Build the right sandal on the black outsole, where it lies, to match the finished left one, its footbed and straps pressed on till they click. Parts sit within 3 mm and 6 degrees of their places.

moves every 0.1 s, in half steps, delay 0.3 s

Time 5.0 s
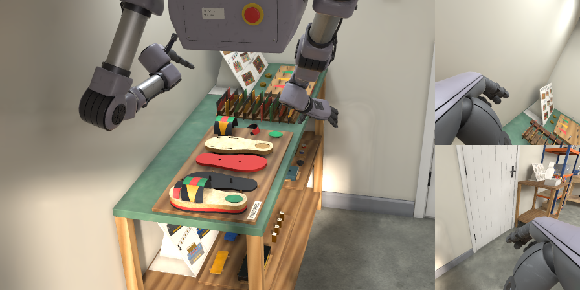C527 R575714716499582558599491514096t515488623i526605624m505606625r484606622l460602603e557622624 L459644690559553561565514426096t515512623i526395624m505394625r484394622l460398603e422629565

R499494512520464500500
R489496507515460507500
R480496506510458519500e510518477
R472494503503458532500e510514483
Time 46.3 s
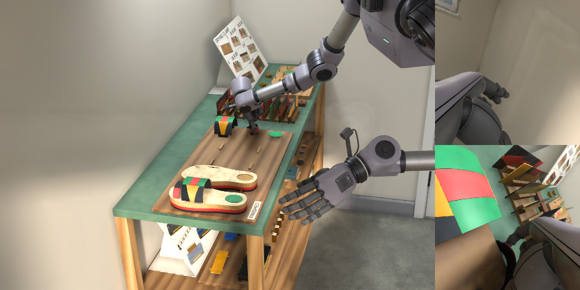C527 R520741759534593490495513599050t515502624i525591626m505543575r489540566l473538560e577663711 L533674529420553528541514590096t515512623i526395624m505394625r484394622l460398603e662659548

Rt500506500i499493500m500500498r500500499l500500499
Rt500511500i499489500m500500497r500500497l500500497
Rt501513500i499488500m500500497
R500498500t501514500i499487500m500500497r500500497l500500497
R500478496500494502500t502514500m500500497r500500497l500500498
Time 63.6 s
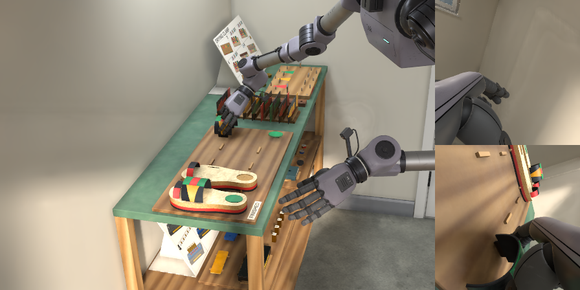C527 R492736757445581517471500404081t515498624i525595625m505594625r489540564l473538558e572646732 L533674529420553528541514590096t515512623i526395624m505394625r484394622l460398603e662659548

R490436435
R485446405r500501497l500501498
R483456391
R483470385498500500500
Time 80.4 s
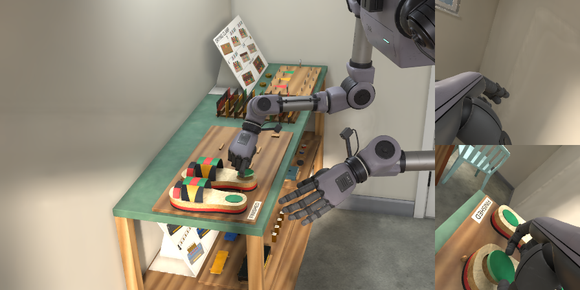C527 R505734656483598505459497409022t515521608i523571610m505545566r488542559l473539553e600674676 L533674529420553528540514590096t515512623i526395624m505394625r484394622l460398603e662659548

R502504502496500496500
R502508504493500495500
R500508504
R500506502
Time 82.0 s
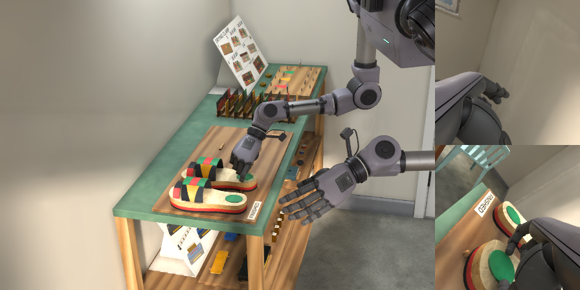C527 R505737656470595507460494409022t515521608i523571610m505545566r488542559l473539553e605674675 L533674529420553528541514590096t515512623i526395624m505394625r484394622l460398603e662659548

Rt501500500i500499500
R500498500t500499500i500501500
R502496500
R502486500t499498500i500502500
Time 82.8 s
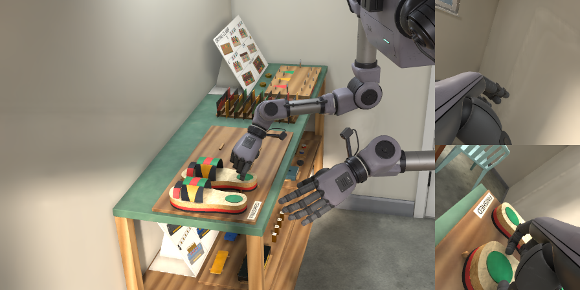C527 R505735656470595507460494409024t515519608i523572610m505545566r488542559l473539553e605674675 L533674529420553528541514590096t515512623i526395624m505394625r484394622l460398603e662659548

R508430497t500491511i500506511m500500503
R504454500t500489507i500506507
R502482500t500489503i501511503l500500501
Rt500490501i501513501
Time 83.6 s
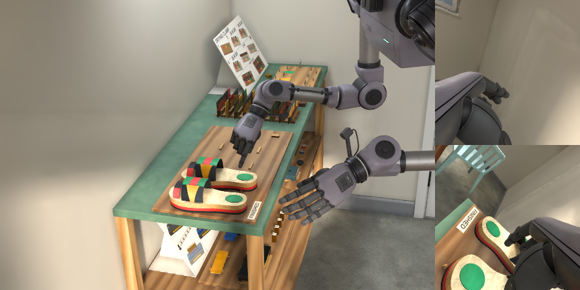C527 R507717656470595507460494409063t515494624i525600626m505544574r489540566l473537560e609674673 L533674529420553528541514590096t515512623i526395624m505394625r484394622l460398603e662659548

hold
hold
hold
hold
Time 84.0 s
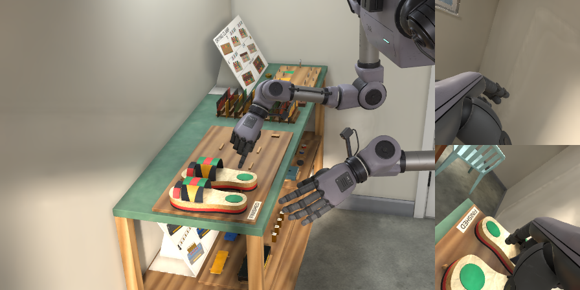C527 R507717656470595507460494409070t515488623i526602625m505544574r489540566l473537560e608674673 L533674529420553528541514590096t515512623i526395624m505394625r484394622l460398603e662659548

hold
hold
hold
hold
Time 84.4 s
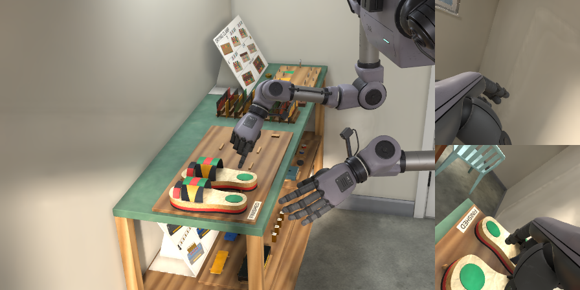C527 R507717656470595507460494409070t515488623i526602625m505544574r489540566l473537560e608674673 L533674529420553528541514590096t515512623i526395624m505394625r484394622l460398603e662659548

hold
hold
hold
hold
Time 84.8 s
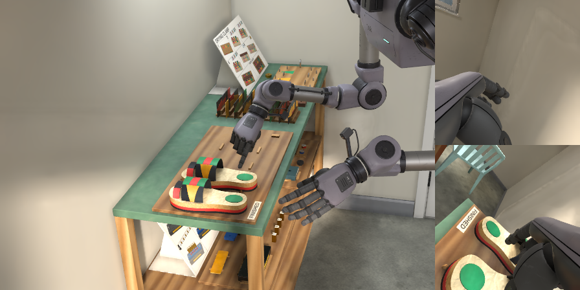C527 R507717656470595507460494409070t515488623i526602625m505544574r489540566l473537560e608674673 L533674529420553528541514590096t515512623i526395624m505394625r484394622l460398603e662659548

done
